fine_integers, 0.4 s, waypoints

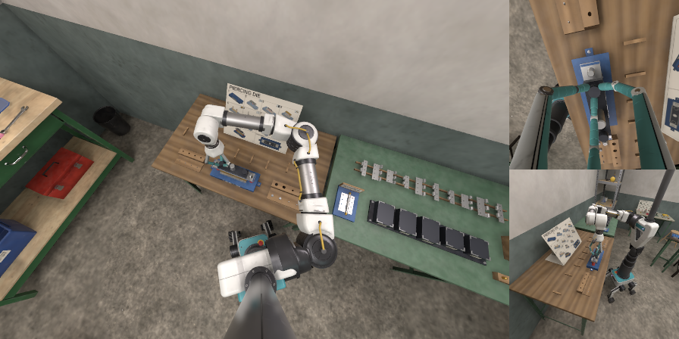R 534 57 127, 0 0 -100, 22 -98 0, 21, tips 0 -16 198, 15 8 199, -16 9 199. Base. Camera 138 -19 938, 36 -10 -93, -26 -97 0
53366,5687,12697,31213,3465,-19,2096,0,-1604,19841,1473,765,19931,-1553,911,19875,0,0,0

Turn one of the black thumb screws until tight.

53307,5687,12693,29227,-11495,-26,607,0,-524,19476,-236,-35,19326,-81,65,19328,-4,21,-1
